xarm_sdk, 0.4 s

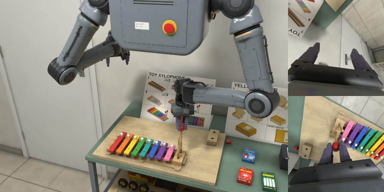R 131 -57 200, -1 0 -100, -56 83 1, 23. L 348 365 394, 39 27 -88, -57 82 0, 94. Base. Camera -971 -314 944, 83 33 -46, 36 -93 -3
right.set_servo_cartesian([130.8, -57.4, 200.0, 179.6, -0.2, -145.7])
right.set_gripper_position(205)
left.set_servo_cartesian([347.6, 364.9, 394.1, 179.7, 28.5, -145.5])
left.set_gripper_position(850)
base.move(0.0, 0.0, 0.0)

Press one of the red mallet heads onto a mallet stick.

right.set_servo_cartesian([131.2, -57.6, 187.1, 179.6, -0.2, -145.7])
right.set_gripper_position(0)
left.set_servo_cartesian([347.6, 365.0, 394.1, 179.7, 28.5, -145.6])
base.move(0.0, 0.1, 0.0)
